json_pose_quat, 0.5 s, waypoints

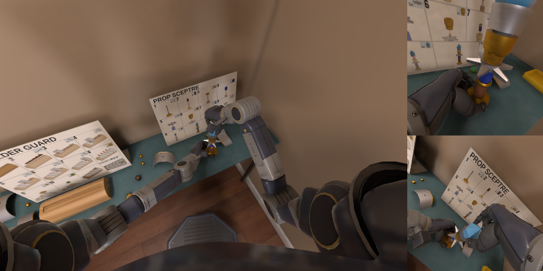R 477 -92 1021, 0 1 -100, 87 49 1, 22, tips 14 19 124, 15 68 126, 7 44 65, -10 41 57, -22 41 52. L 477 -90 815, 15 -71 -69, -98 -19 -1, 29, tips 22 -16 125, 17 -76 125, 6 -45 63, -10 -43 56, -22 -42 51. Base. Camera 98 -8 1572, 53 -7 -84, -12 -99 0
{"right": {"position": [0.477, -0.092, 1.021], "rotation": [0.002, -0.503, -0.864, -0.005], "gripper": 0.022, "thumb": [0.014, 0.019, 0.124], "index": [0.015, 0.068, 0.126], "middle": [0.007, 0.044, 0.065], "ring": [-0.010, 0.041, 0.057], "little": [-0.022, 0.041, 0.052]}, "left": {"position": [0.477, -0.090, 0.815], "rotation": [0.245, 0.707, -0.588, 0.307], "gripper": 0.029, "thumb": [0.022, -0.016, 0.125], "index": [0.017, -0.076, 0.125], "middle": [0.006, -0.045, 0.063], "ring": [-0.010, -0.043, 0.056], "little": [-0.022, -0.042, 0.051]}, "base": [0.000, 0.000, 0.000]}

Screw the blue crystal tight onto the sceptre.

{"right": {"position": [0.477, -0.093, 1.021], "rotation": [0.005, -0.518, -0.855, 0.002], "gripper": 0.007, "thumb": [0.016, 0.030, 0.122], "index": [0.016, 0.055, 0.123], "middle": [0.007, 0.045, 0.063], "little": [-0.021, 0.041, 0.051]}, "left": {"position": [0.475, -0.088, 0.802], "rotation": [0.243, 0.714, -0.585, 0.298], "gripper": 0.014, "thumb": [0.016, -0.031, 0.122], "index": [0.016, -0.065, 0.124], "ring": [-0.011, -0.043, 0.056], "little": [-0.021, -0.041, 0.051]}}
